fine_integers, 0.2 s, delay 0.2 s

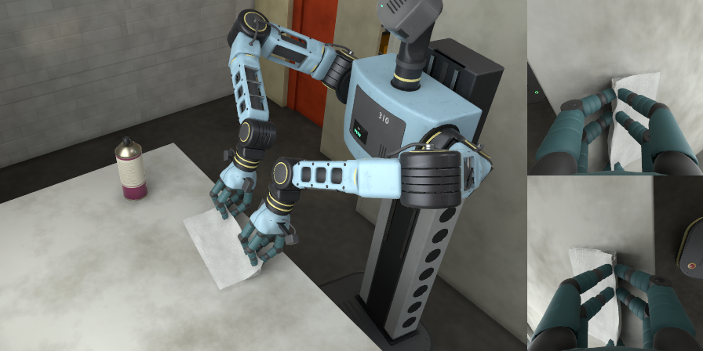R 483 -60 26, 38 1 -93, -93 -3 -38, 0, tips 19 -9 129, 19 6 128, -19 8 129, -19 -8 129. L 477 106 28, 38 2 -92, 92 4 38, 0, tips 19 9 130, 19 -6 129, -19 -8 130, -19 8 130. Camera 791 780 847, -34 -70 -62, -91 42 3
48307,-6040,2623,-20449,19716,-3881,0,1858,-947,12948,1857,613,12776,-1857,766,12897,-1857,-807,12947,47697,10563,2821,19637,20554,4053,0,1854,948,13020,1857,-562,12889,-1857,-818,13016,-1857,775,13023

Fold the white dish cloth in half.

47159,-6074,1828,-20483,19746,-3825,0,1861,-331,12693,1857,-266,12383,-1857,-316,12389,-1857,397,12388,46506,10487,2030,19679,20581,4007,26,1854,114,12661,1857,474,12441,-1857,571,12387,-1857,-614,12379
